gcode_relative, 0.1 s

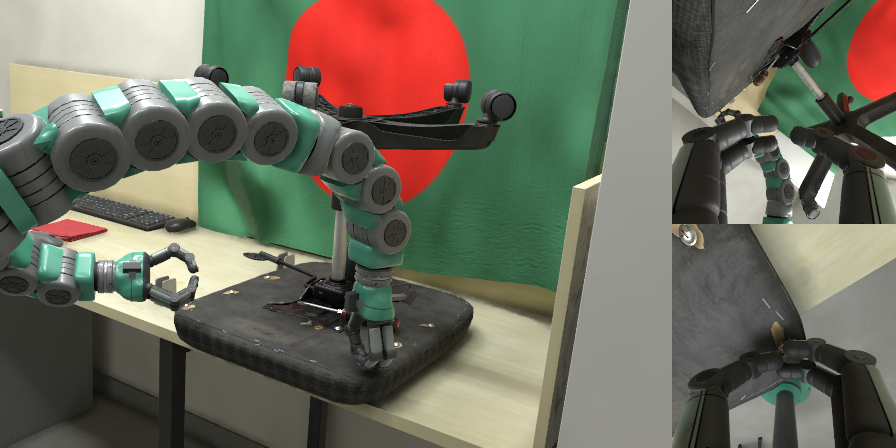R 648 -583 73, 0 0 -100, -64 -77 -1, 0, tips 0 -9 127, 12 7 129, -12 0 127. L 680 -235 152, 58 -82 1, 58 42 70, 11, tips 0 15 130, 12 -13 131, -12 -14 131. Camera -406 -931 591, 90 36 -25, 39 -92 7

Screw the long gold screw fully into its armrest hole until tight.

T1 G91 G1 X1.4 Y1.4 Z0.0 A-0.1 B-0.2 C-12.3 S0.0
T2 G91 G1 X0.0 Y0.0 Z0.0 A0.0 B0.0 C0.0 S10.9
